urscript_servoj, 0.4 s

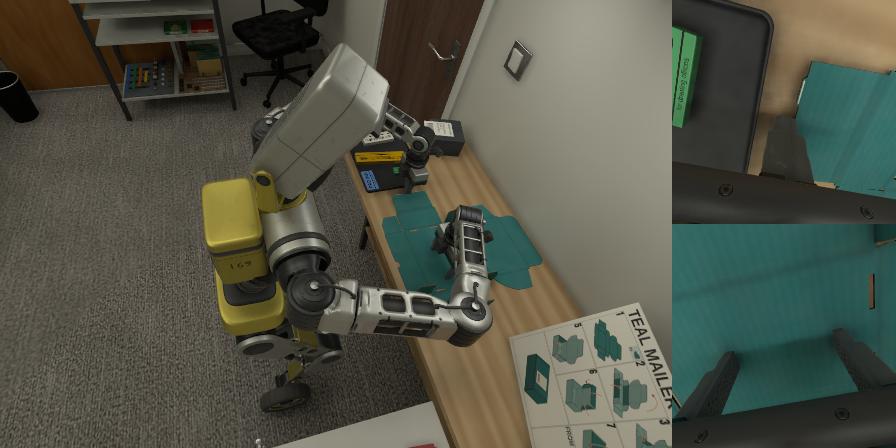R joints 84 22 -94 84 85 -83 63, 481 -73 15, 0 0 -100, -1 -100 0, 90. L joints 89 43 -101 90 92 -76 46, 484 205 18, 0 -6 -100, -1 -100 6, 0. Torso joints 367. Base. Camera -24 -491 919, 21 55 -81, 96 -27 7
servoj([1.4656, 0.3914, -1.6471, 1.4669, 1.4842, -1.4433, 1.0975]) # right
rq_move(46) # right
servoj([1.5585, 0.7510, -1.7670, 1.5792, 1.6027, -1.3245, 0.8094]) # left
rq_move(255) # left
set_torso([0.367])
set_base([0.000, 0.000, 0.0000])

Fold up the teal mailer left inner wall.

servoj([1.4433, 0.3878, -1.6584, 1.4502, 1.4731, -1.4187, 1.0853]) # right
servoj([1.5349, 0.8118, -1.6627, 1.5787, 1.7532, -1.2720, 0.7150]) # left
set_base([0.000, 0.000, 0.0001])
